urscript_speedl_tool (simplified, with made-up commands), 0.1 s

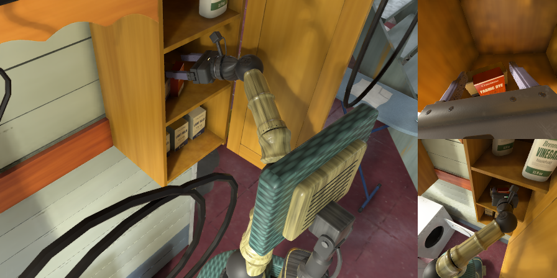R -52 611 907, -88 27 39, 40 0 92, 88. Camera 2366, 5 71 70, 100 -6 0

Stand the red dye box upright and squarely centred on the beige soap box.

speedl(in_tool([-0.073, 0.004, -0.005, 0.28, 0.09, -0.08]), a=5)
rq_move(52)
